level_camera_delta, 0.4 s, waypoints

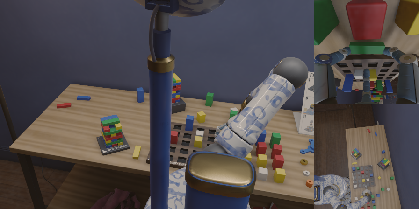R 313 878 1056, -34 94 7, -66 -18 -73, 78, tips 0 -49 146, 43 27 147, -36 21 146. Base. Camera 915, 0 54 84, 100 0 0

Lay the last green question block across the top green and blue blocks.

R423454504500490500498t500502500i500496500m498501501 B500500500
